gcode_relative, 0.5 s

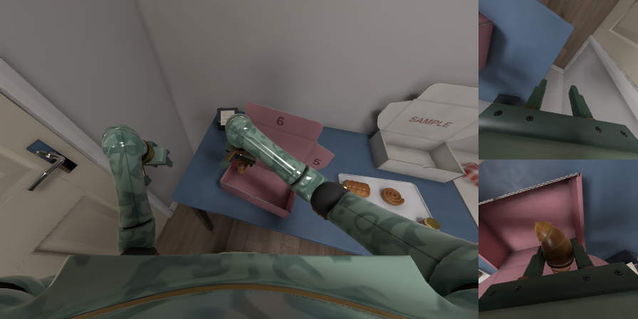R 465 -21 138, 19 -10 -98, 45 89 0, 48. L 432 282 165, 34 1 -94, -3 100 0, 44. Base. Head 0 55. Camera 111 1 653, 57 0 -82, 0 -100 0

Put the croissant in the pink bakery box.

T1 G91 G1 X-0.1 Y0.3 Z-46.2 A0.0 B0.0 C0.0 S46.6
